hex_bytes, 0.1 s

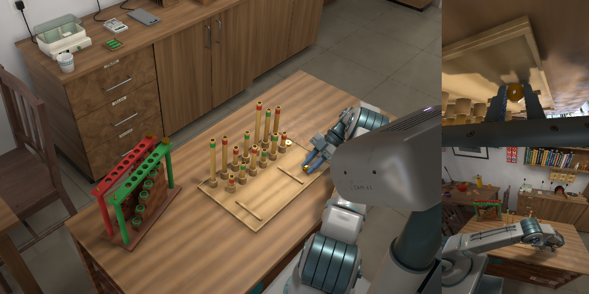R 310 1092 1036, -61 72 -32, 47 0 -88, 24. Base. Camera 1119, 0 69 72, 100 0 0

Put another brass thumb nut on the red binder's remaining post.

7EC8007EC7F1865811FFF800800800
